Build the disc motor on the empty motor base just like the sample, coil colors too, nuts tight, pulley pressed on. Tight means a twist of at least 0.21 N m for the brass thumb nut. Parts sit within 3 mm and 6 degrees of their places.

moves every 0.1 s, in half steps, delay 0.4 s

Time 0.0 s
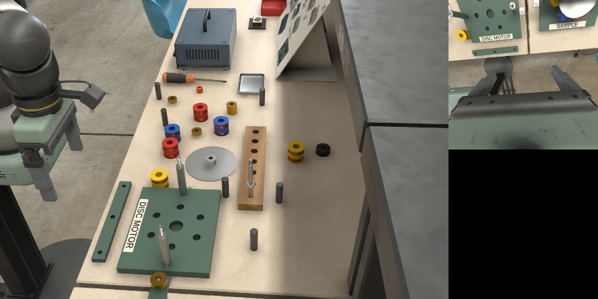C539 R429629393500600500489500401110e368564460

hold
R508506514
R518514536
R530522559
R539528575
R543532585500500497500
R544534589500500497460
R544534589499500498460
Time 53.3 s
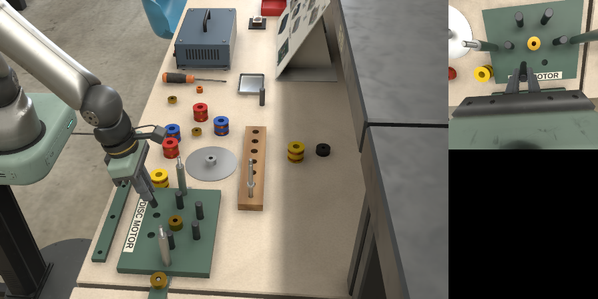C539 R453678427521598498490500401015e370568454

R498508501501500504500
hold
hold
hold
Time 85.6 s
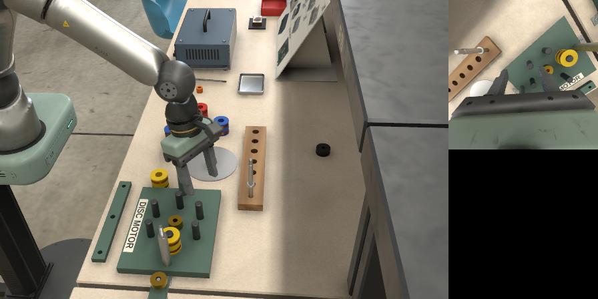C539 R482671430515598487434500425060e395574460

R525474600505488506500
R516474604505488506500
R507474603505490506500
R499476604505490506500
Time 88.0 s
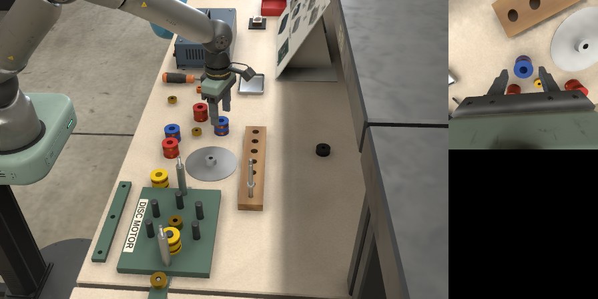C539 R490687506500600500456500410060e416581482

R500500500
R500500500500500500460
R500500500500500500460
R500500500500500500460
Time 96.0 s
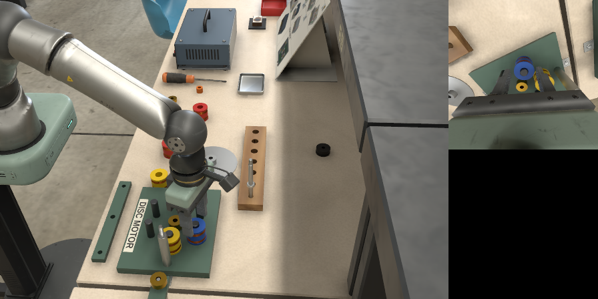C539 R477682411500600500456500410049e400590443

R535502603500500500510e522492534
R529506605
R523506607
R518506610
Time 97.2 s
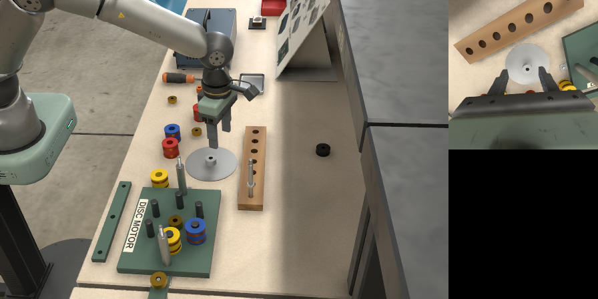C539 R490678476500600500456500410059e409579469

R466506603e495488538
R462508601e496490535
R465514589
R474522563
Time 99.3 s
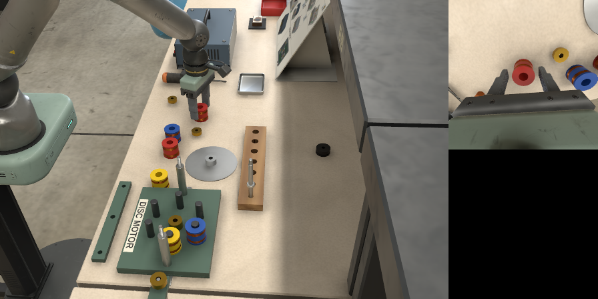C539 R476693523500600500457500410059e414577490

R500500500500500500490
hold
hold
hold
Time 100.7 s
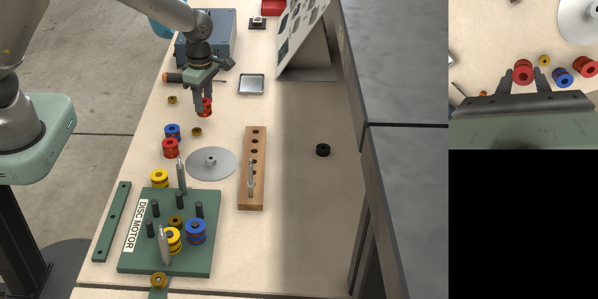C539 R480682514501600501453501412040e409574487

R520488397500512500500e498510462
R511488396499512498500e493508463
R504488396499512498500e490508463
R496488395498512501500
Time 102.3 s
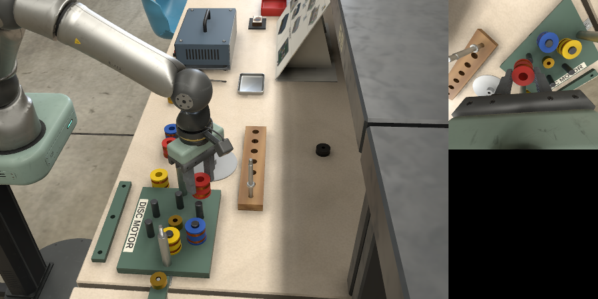C539 R479673427500600501429501430040e400580454

hold
R501502502
R500506503
R498510501
R500510500
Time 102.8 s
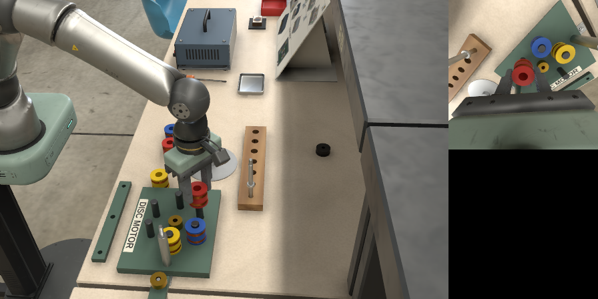C539 R478675424500600500428500430040e400582452

R500510500
R500510500
R500510500
R500510500
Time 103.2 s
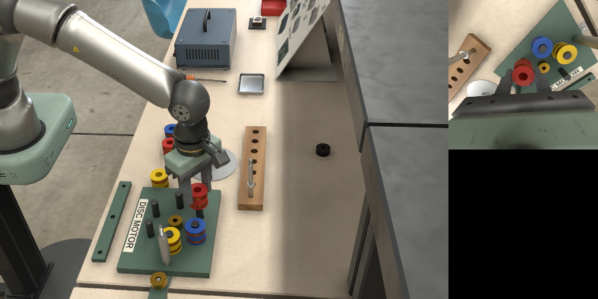C539 R478677424500600500428500430040e400582452

R500508500
R500508500
R501510502
R500510500
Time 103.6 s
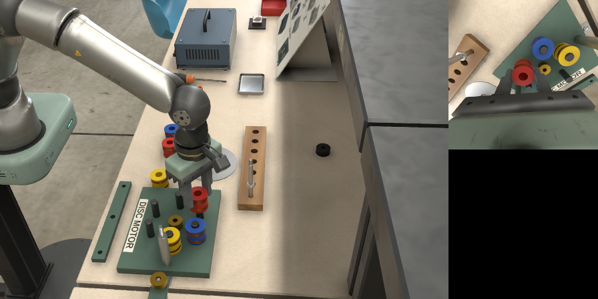C539 R478680424499600500428500430040e401583452

R500510500
R500510500
R500510500
R500510500
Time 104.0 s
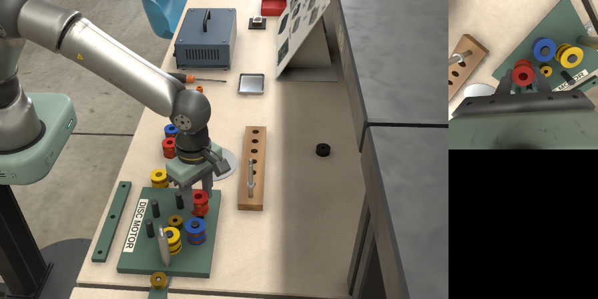C539 R478682425500600500428500430040e402584451

R500510500
R500510500
R498508501
R500508500
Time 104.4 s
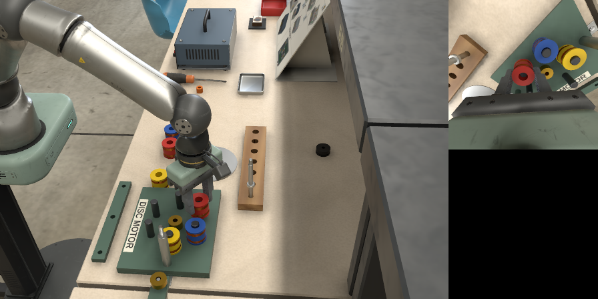C539 R478684424500600500428500430040e403584451

R500510500
R499510498
R500506500
R500502500
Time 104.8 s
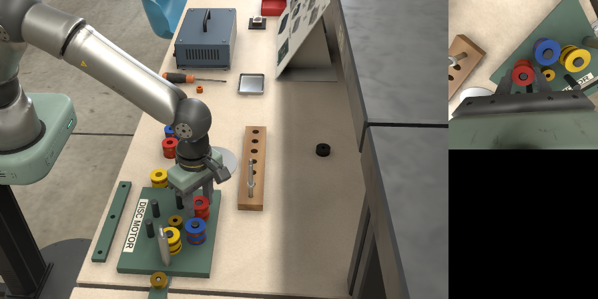C539 R478687425499600500428500430040e403585451

hold
hold
R500500500
hold
hold
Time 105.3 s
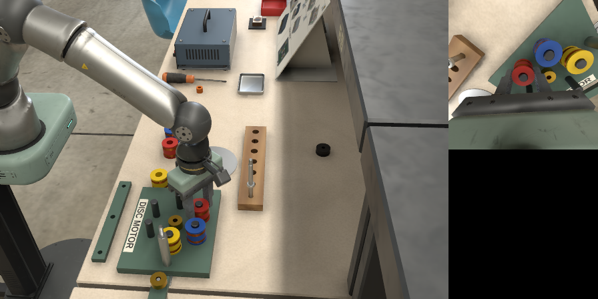C539 R478688425500600500428500430040e404586450

hold
R500500500500500500510
R500500500500500500508
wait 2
R500494500
R500478500
R498458501502502499500
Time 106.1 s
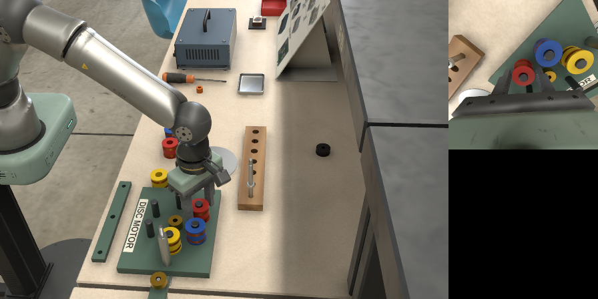C539 R478688425500600500428500430048e404586450

R496442505502504499500
R488430514500510500500
R477424529500520500500
R464426543500530500500
R456438551500534500500
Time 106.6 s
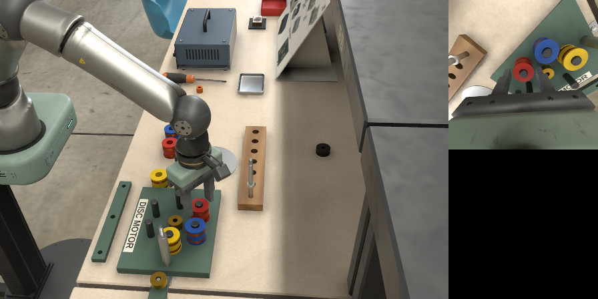C539 R478683425500600500428500431048e402584451

R453452558500534500511
R452464559501534502500
R452478559501534502500
R454496555501532502500
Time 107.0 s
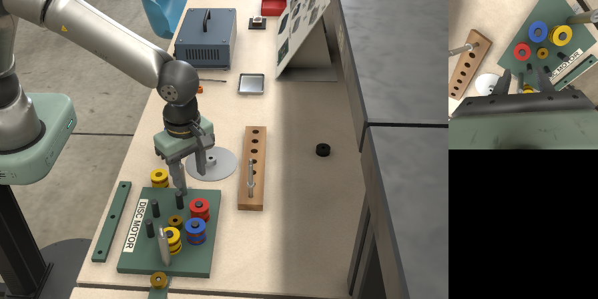C539 R473667430501600500418501442048e395574460

R457520550501528502500
R466548542500528500500
R475570533500526500500
R484586522500522500500e522512482
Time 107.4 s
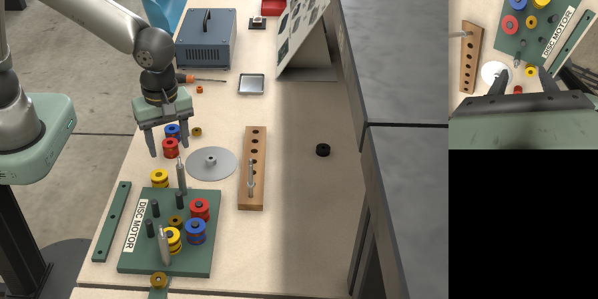C539 R463659443501600500406501465059e385564472

R489586513500514500500
R495568506500506500500
R498544504
R500520500500500500500
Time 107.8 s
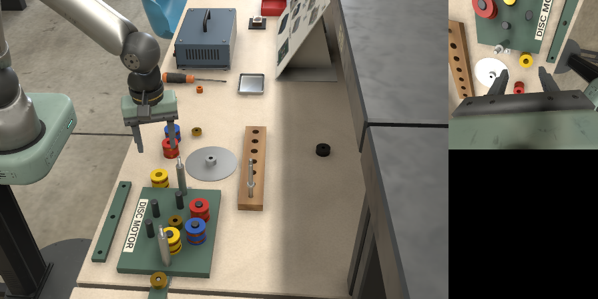C539 R455669453501600500401501486059e382561477

hold
hold
R500500500
hold
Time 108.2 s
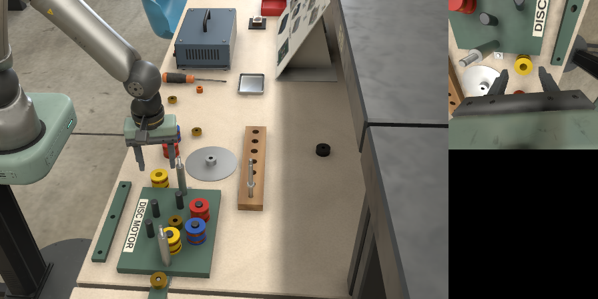C539 R453684455500600500400500493059e388565473

R500508500
R502526499
R502540499
R500538500
R499526498
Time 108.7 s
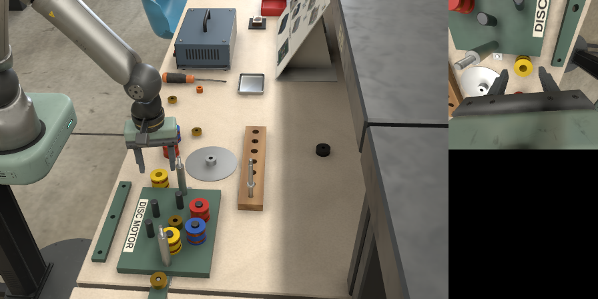C539 R453684455500600500400500493059e388565472

R499512498
hold
hold
R500500500500500500460
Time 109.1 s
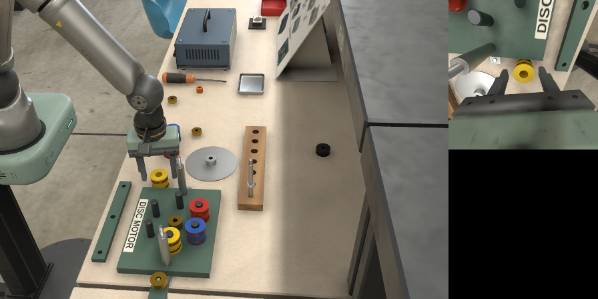C539 R454691455500600500400500493059e392568470

R500500500500500500460
R500500500500500500460
R500500500500500500490
R500500500500500500490
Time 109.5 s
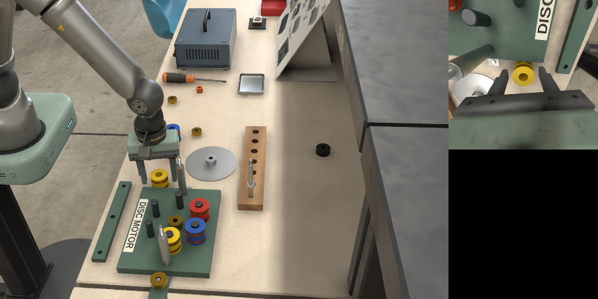C539 R453693454500600500400500493059e393568470

R500500500500500500490
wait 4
R500480500
R500456500
R500430500
R500410500
R503398498
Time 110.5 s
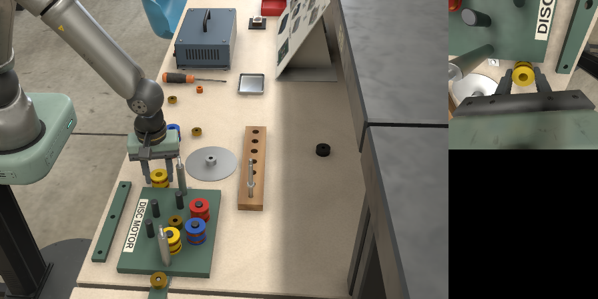C539 R453693454500600500400500493041e393568470

R506400491
R517412473
R529428452
R541450434e519516464
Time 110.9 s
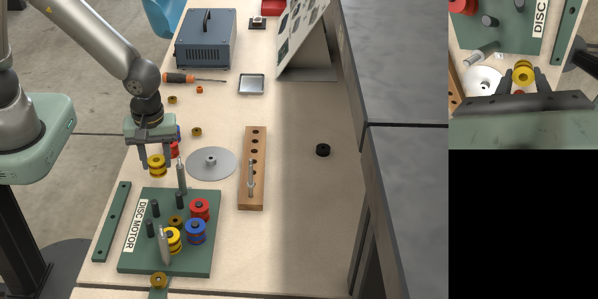C539 R453679454500600500400500493041e385563475

R547468422
R544486427
R533502447
R519528472
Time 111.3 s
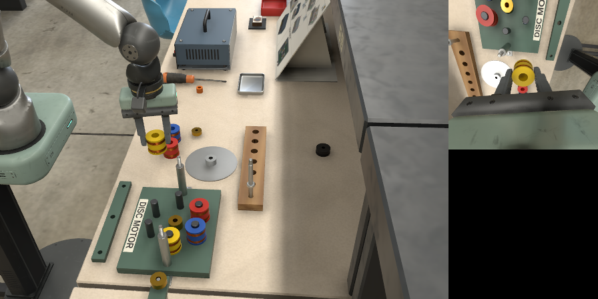C539 R457659449500600500400500493041e381561477

R507556490
R502574499
R500578500
R500562500
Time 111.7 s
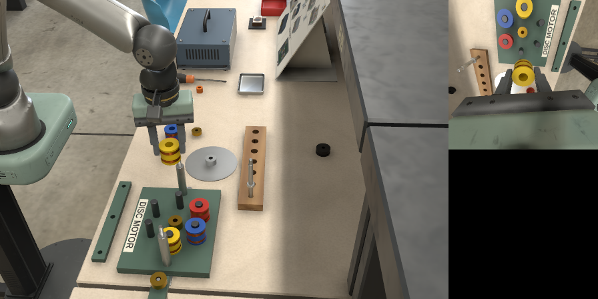C539 R466655434500600500400500493041e388566468

R500540500
R498518501
hold
hold
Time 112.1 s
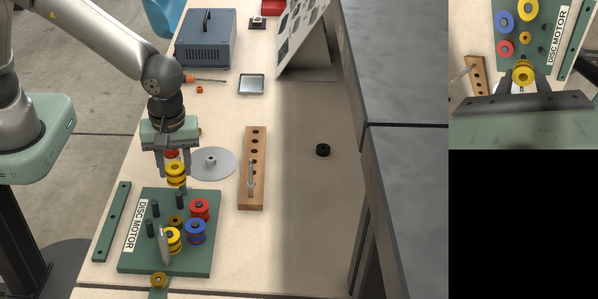C539 R467670432500600500400500493041e393570464

hold
R500500500
R501504502
R501508502
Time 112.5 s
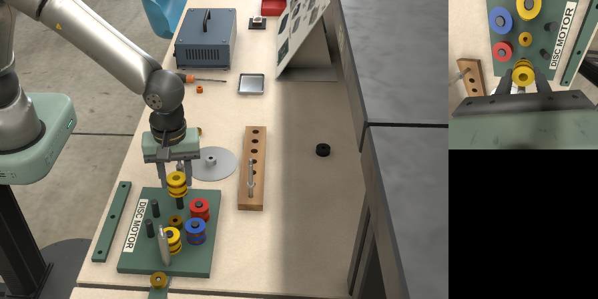C539 R467676432500600500400500493041e395572463

R500510500
R500510500
R500510500
R498510501
R498510501
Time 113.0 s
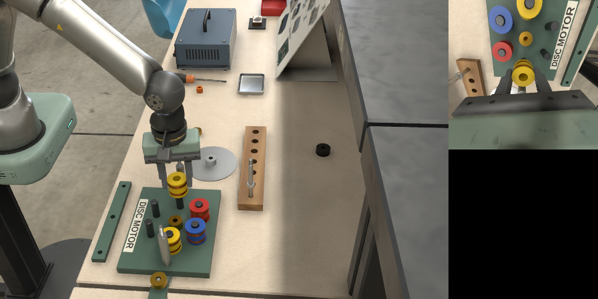C539 R467677433500600500400500493041e395572463

R500510500
R500510500
R500510500
R500510500
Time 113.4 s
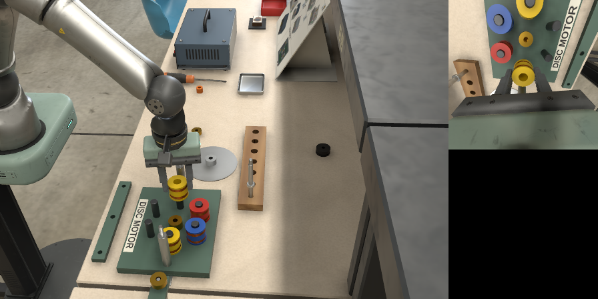C539 R467679433500600500400500493041e396573462

R500510500
R500510500e500506490
R500508500
R500510500
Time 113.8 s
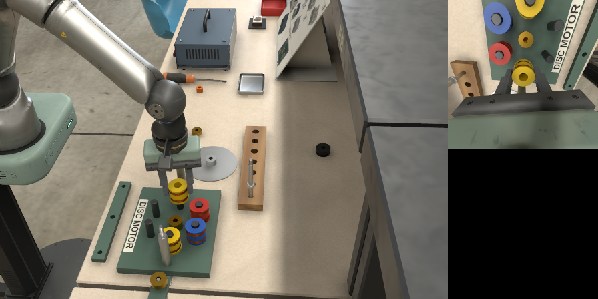C539 R467682433500600500400500493041e397574462

R501510502
R500510500
R500508500
R500508500
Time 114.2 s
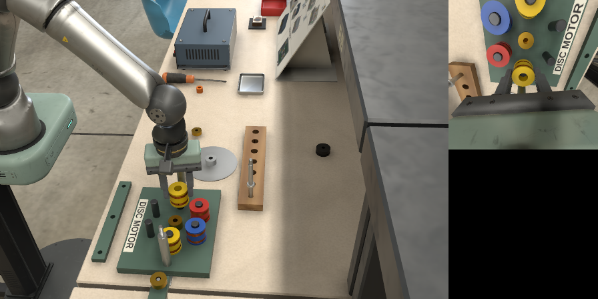C539 R467684432500600500400500493041e397575460

R500510500
R500510500
R500510500
hold
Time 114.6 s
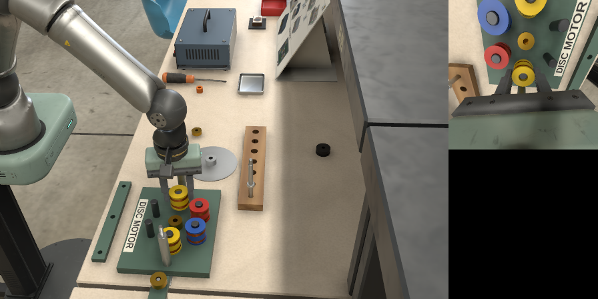C539 R467686433500600500400500493041e398576460

hold
R500504500500500500510
R500504500500500500508
hold
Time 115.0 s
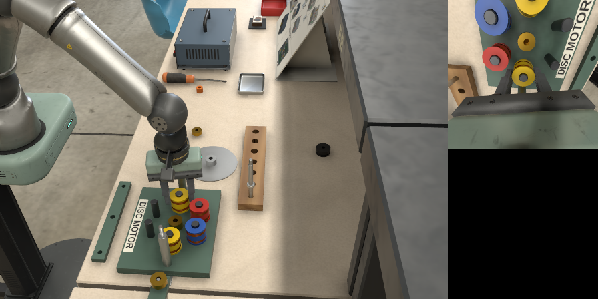C539 R467688433500600500400500493041e399576459

hold
R500496500
R500480500
R500462500
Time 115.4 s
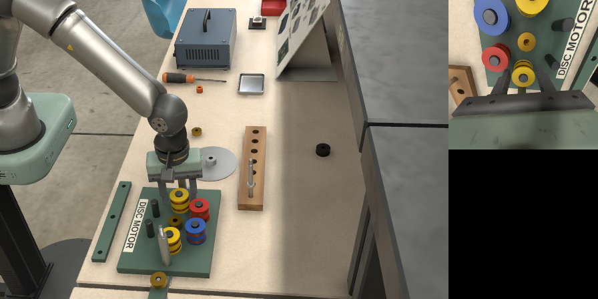C539 R467689433500600500400500493050e399577459

R498444501
R499430506
R497420520500494500500
R495416533500486500500
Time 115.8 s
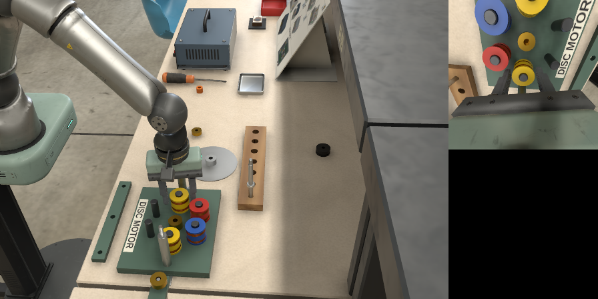C539 R467687433500600500400500493049e398576460

R493430552501482502500
R491452570501480502511
R489480587500476500500
R486502594500472500500e478482531
